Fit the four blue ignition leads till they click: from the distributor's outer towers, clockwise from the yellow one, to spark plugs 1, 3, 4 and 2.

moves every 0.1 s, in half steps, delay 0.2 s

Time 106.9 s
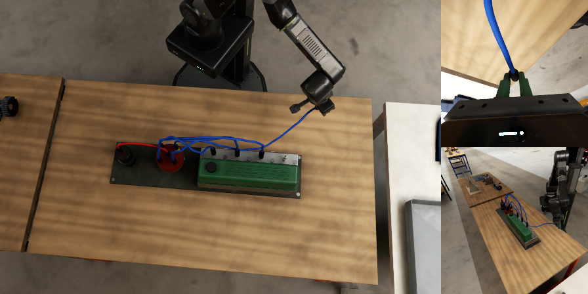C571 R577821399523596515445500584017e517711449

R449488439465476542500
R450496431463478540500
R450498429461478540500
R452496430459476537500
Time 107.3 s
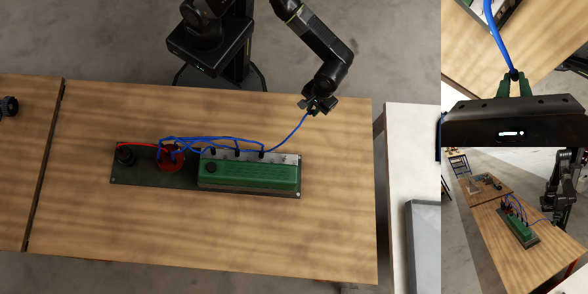C571 R567816388492599492431500572017e519710454

R452496428457476535500
R451500425460480531500
R451506423467484526500
R452512430478490515500
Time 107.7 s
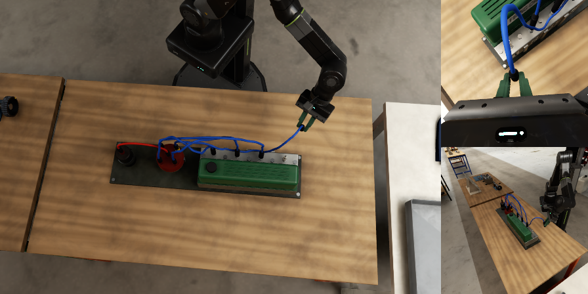C571 R557815373471587461420500560017e522713452

R455516438487496508500
R462520447493498505500
R471520458496498503500
R483512478
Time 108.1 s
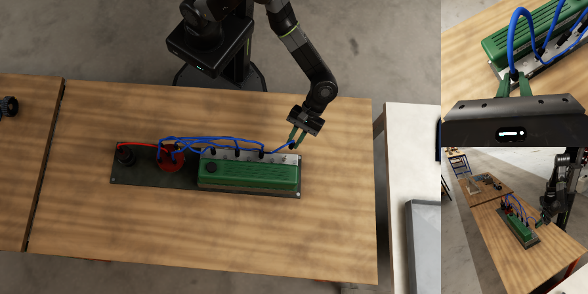C571 R548818359465577447417500555017e522716446

R491502493
hold
hold
hold
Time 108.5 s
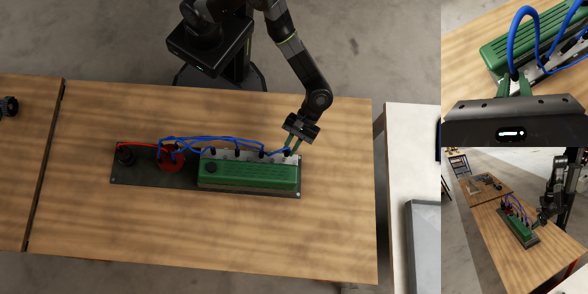C571 R545820354465576446416500555017e522718442

R498506500498502500500
R496512500
R498516500498500500500
R498516500
R498518502
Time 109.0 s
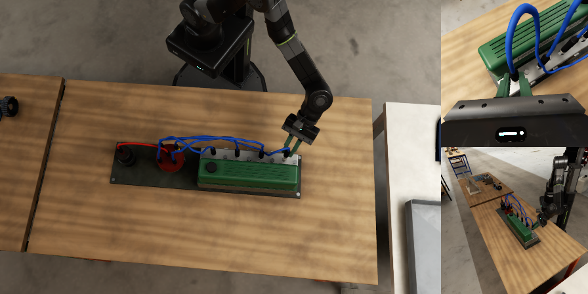C571 R545822354464576446417500555017e522719441

R498520502
R498522502
R498524500
R498528500
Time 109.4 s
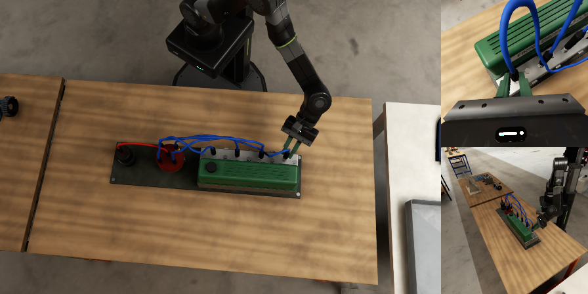C571 R545826354464576445417501555017e524720440

R496530500
R496522500
R496518500
hold
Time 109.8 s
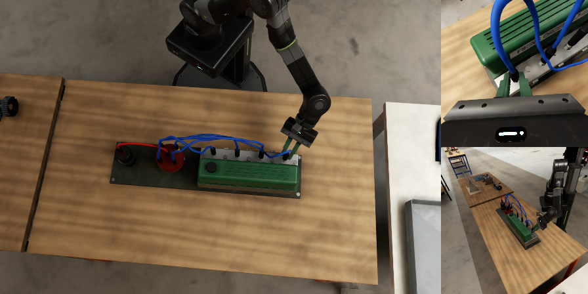C571 R545830354464575444416501555017e525723438

hold
R496502500
R496496500
R496494500
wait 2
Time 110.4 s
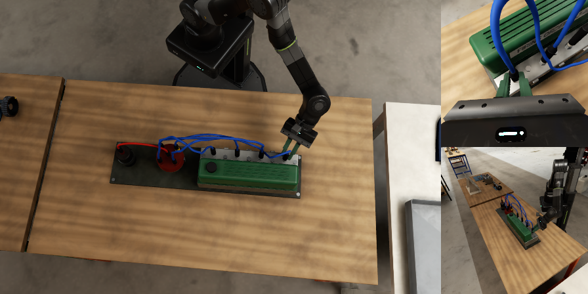C571 R545830354464576445417500555017e525723438

R498494500498502500511
hold
hold
hold
R498498502
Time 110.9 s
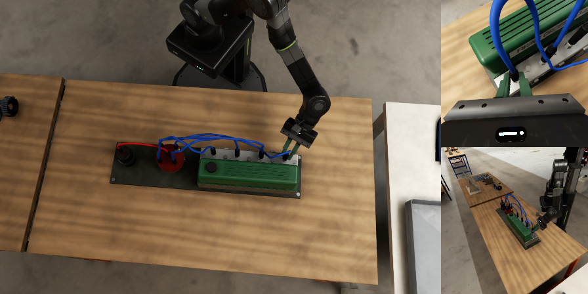C571 R545830354464576445417501556021e525723438

hold
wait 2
R515486524
R534476553502500498500
R551472579507498495500
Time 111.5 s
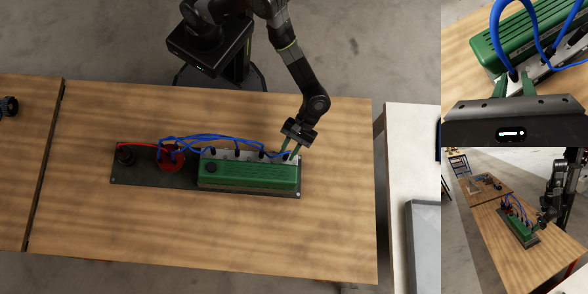C571 R545829354464576445417501556028e525722440

R559478592509500493500
R562480600511500493500
R554478603511500493500
R524464602506496497500
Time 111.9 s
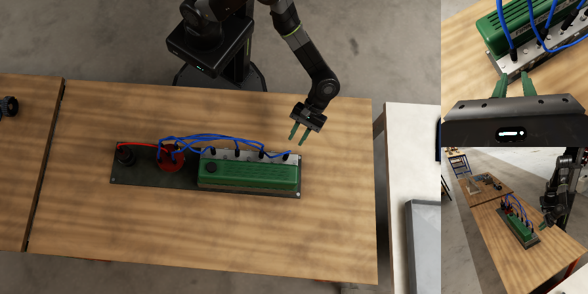C571 R555824369467578448417502555028e527718449

R488452597502494500500
R450442582498492502500
R425440565493490505500
R411438556491490507500
